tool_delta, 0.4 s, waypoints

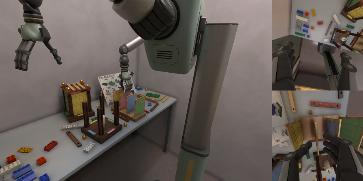R -71 392 1095, 7 100 -6, 77 -10 -63, 30, tips 0 -25 145, 23 23 147, 0 23 146, -23 23 147. L -379 107 571, -1 100 1, 46 0 89, 126, tips 0 76 145, 23 -74 147, 0 -74 147, -23 -74 147. Base. Camera 604, 1 34 94, 100 -4 0

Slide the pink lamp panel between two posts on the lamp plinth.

R500501511500500501501t500501500i500500500m500501500r500500500 L500500500 B500500500
